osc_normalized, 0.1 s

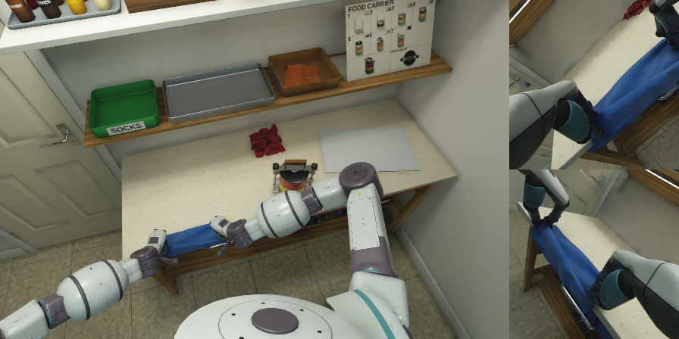R 585 49 830, 6 2 -100, 91 42 6, 0, tips 18 47 155, 27 59 153, 6 61 154. L 597 306 829, 8 12 -99, -99 15 -6, 0, tips 22 -45 154, 32 -63 155, 6 -59 153. Base. Camera 49 21 2036, 56 -14 -81, -27 -96 -2

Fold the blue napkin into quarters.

[0.000, 0.000, 0.000, 0.000, 0.000, 0.000, 0.99, 0.000, 0.000, 0.000, 0.000, 0.000, 0.000, 0.000, 0.000, 0.000, 0.000, 0.000, 0.000, 0.000, 0.000, 0.000, 1.00, 0.000, 0.000, 0.000, 0.000, 0.000, 0.000, 0.000, 0.000, 0.000, 0.000, 0.000, 0.000]
